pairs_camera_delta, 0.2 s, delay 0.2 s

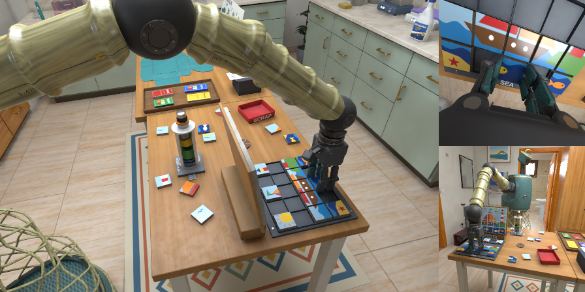R 298 97 835, 5 77 63, -21 -61 76, 45. Base. Camera 653, -6 -77 -63

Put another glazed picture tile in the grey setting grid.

position x=+0 y=+2 z=+0 grip=+10 | base forward=+0 left=+0 turn_left=+0.0
